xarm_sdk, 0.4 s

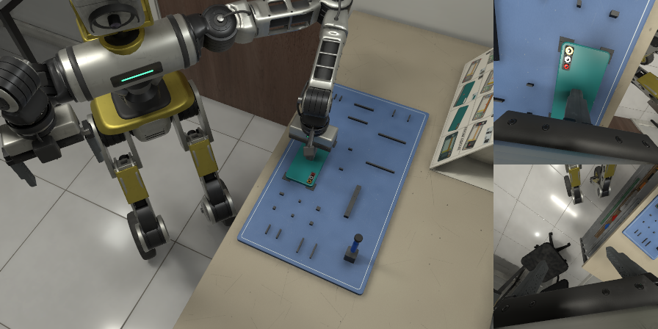R 358 -184 381, 0 0 -100, 0 100 0, 110. L 317 352 32, 1 0 -100, -77 -64 -1, 0. Base. Camera 910 -45 1059, -52 19 -83, 40 92 -4
right.set_servo_cartesian([357.6, -184.5, 381.0, -180.0, 0.2, 180.0])
right.set_gripper_position(850)
left.set_servo_cartesian([317.3, 351.6, 32.2, -179.6, -0.2, -50.2])
left.set_gripper_position(0)
base.move(0.0, 0.0, 0.0)

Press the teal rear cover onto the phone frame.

right.set_servo_cartesian([358.9, -183.3, 381.3, -179.9, 0.1, 180.0])
left.set_servo_cartesian([317.4, 351.7, 36.2, -180.0, -0.2, -50.3])
base.move(-0.1, -0.1, 0.0)
